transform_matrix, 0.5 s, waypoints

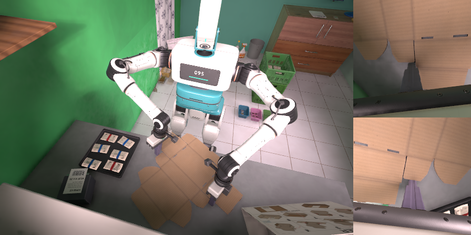R 463 -120 14, 9 -12 -99, 90 -41 13, 0. L 620 212 15, 24 -3 -97, -88 40 -23, 0. Base. Camera 906 124 878, -63 -20 -75, -32 95 2
right matrix: 0.420 0.903 0.091 0.463 0.905 -0.409 -0.116 -0.120 -0.068 0.131 -0.989 0.014; gripper: 0.000
left matrix: -0.400 -0.884 0.241 0.620 -0.914 0.404 -0.033 0.212 -0.068 -0.233 -0.970 0.015; gripper: 0.000
base: 0.000 0.000 0.000

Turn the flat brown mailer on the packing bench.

right matrix: 0.194 0.973 0.121 0.487 0.978 -0.183 -0.095 -0.128 -0.070 0.137 -0.988 0.013
left matrix: -0.176 -0.967 0.183 0.557 -0.983 0.184 0.028 0.233 -0.061 -0.175 -0.983 0.013
